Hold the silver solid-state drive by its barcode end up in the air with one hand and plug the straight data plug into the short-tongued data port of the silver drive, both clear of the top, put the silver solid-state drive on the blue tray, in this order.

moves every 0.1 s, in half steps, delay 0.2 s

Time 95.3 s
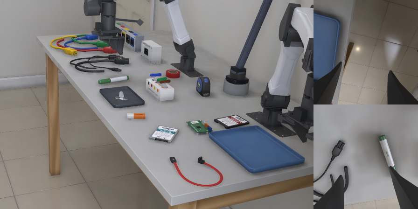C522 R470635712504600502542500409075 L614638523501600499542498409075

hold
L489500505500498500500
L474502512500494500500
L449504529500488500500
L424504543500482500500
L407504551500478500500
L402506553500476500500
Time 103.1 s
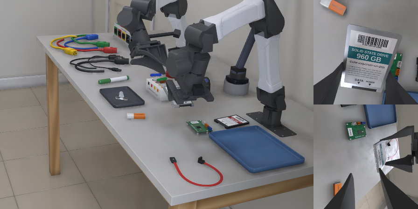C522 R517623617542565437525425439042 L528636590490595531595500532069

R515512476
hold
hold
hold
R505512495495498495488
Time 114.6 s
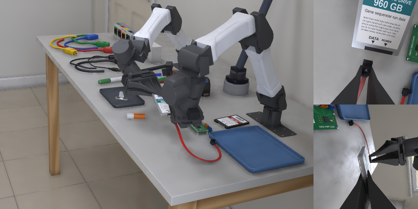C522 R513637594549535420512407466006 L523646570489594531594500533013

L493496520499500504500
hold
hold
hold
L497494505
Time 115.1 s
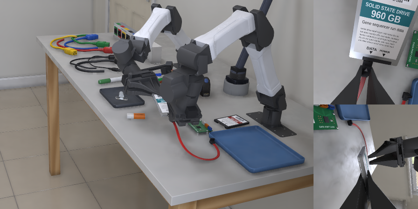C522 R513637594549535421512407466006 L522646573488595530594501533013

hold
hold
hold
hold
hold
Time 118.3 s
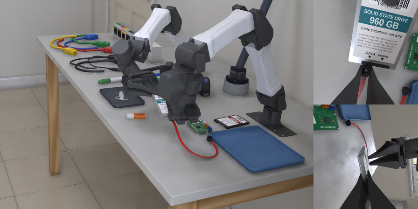C522 R513637594549536421511407465006 L522646574490595528594500534013

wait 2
R492476502494500501500 L503502489498498499500
R505488497496498501500 L497494511504500501540
R507490496 L495492514505500503540
L495494512505500503540
L496494509504500501540
L498492509504500501540
L496492507505500503540
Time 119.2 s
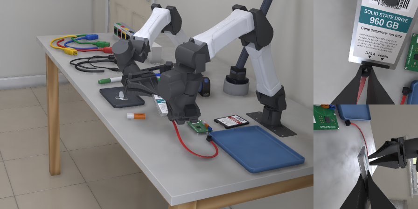C522 R514637594550536421512407465006 L521646575490595530594500533014

L493494506503500503527
hold
L498494500
L502484493498500500500
L504474491496500499500
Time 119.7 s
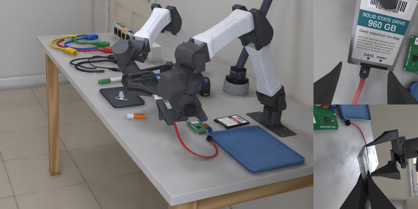C522 R514638594550536421512407465006 L521645575490595531594500533075

L498468511
L494466534499502502500
L491470539501502504500
L492478535
L497488521
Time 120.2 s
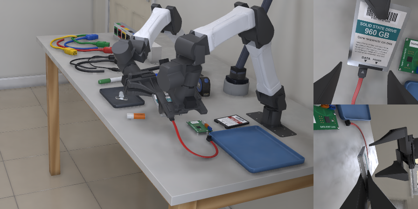C522 R514638594550536421512407465006 L521640578490595530594500533075

L501494512
hold
hold
L498500511502500501500
L497504515
L497508515502500501500
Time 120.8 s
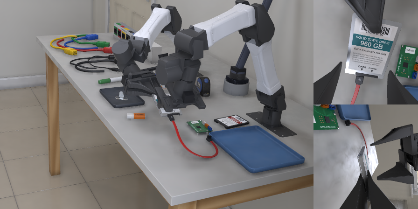C522 R514638594550536421512407465006 L520639582489595530595500532075

L498512511502500501500
L498512509
L498512509
hold
hold
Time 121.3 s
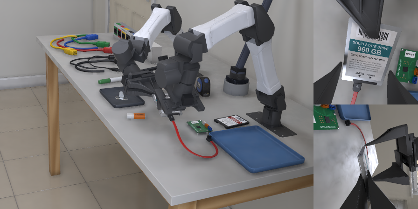C522 R514637594550536421512407465006 L520641584489594532595500532075

hold
L499498502500500500485
hold
hold
hold
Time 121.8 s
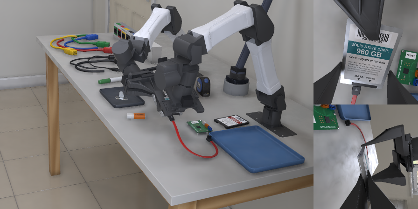C522 R514637594550536421511407465006 L520642585489594532595500532070

hold
hold
R501492496497500503534
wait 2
R500490498496500501500
R497488503
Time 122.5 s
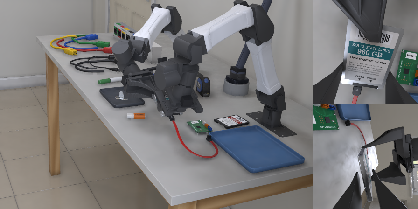C522 R514638594550536421512407465034 L520642585489594532595500532069

R496488515
R488482536500500500500 L504498493
R478476561 L516502480498504500500
R467474578500500500500 L534504471496512499500
R464480589 L559504465492522500500
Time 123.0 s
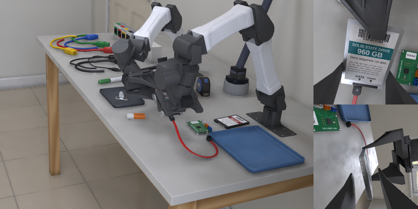C522 R513637597550536421512407465040 L520642584489594532595500532069

R467486584500500498500 L576504467488530501500
R475494576 L586504471486536501500
R482496562 L586500473484538504500
R489496546 L584496473484538504500
R493494531 L586496473484536504500
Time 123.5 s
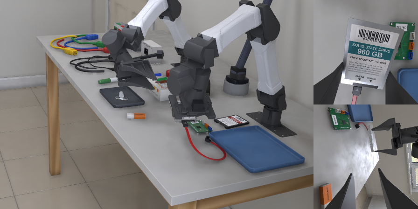C522 R505634615549536421511407465040 L534644577495597526599502514069

L586496473486536501500
L588498473486536501500
L586500471484538502500
L584502472484538502500
L584502472484538502500
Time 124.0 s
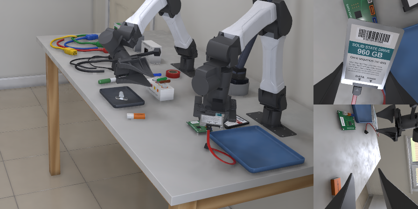C522 R503634621550536421511407465040 L554644570499599514598503483069

L580506474486534501500
L574512476488532503500
L569520477488530503500
R501494504 L565524478490526500500
L555524482490522500500
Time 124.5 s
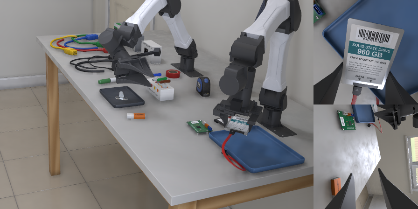C522 R503634621550536421511407465040 L573646563500600502589501455069

L542520486492518500500
L525512492
hold
L506500499
hold
